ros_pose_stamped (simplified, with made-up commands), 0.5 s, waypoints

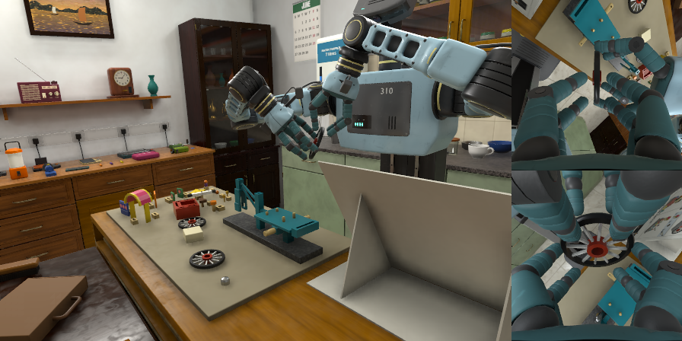R 353 -43 263, -52 45 -73, 76 63 -15, 81, tips 19 -48 131, 19 50 131, -19 30 131, -19 -30 131. L 333 -10 312, 18 -37 -91, 64 -66 39, 22, tips 19 19 131, 19 -19 131, -19 -19 131, -19 19 131. Base. Camera 969 525 404, -60 -77 -23, -78 62 -6
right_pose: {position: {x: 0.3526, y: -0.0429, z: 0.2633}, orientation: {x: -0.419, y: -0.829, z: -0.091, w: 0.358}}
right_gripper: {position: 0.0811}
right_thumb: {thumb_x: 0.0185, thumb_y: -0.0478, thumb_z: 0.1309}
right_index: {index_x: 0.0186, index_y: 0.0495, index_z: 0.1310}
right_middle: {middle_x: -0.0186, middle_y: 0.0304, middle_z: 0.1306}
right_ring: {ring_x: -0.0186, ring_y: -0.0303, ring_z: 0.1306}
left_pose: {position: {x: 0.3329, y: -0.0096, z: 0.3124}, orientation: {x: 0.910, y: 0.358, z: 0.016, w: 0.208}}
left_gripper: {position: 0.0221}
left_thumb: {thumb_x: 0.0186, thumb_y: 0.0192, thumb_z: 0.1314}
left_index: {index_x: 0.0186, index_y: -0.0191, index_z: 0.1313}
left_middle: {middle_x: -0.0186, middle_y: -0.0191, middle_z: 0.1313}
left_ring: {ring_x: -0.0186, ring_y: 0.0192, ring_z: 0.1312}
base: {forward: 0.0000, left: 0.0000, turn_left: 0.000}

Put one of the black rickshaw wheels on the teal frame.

right_pose: {position: {x: 0.3524, y: -0.0428, z: 0.2634}, orientation: {x: -0.419, y: -0.829, z: -0.091, w: 0.358}}
right_gripper: {position: 0.0666}
right_thumb: {thumb_x: 0.0185, thumb_y: -0.0373, thumb_z: 0.1313}
right_index: {index_x: 0.0186, index_y: 0.0334, index_z: 0.1313}
right_middle: {middle_x: -0.0186, middle_y: 0.0300, middle_z: 0.1305}
right_ring: {ring_x: -0.0186, ring_y: -0.0300, ring_z: 0.1305}
left_pose: {position: {x: 0.3336, y: -0.0116, z: 0.3063}, orientation: {x: 0.909, y: 0.358, z: 0.017, w: 0.212}}
left_gripper: {position: 0.0121}
left_thumb: {thumb_x: 0.0186, thumb_y: 0.0132, thumb_z: 0.1313}
left_index: {index_x: 0.0186, index_y: -0.0141, index_z: 0.1313}
left_middle: {middle_x: -0.0186, middle_y: -0.0141, middle_z: 0.1313}
left_ring: {ring_x: -0.0186, ring_y: 0.0142, ring_z: 0.1312}
base: {forward: 0.0000, left: -0.0002, turn_left: 0.000}
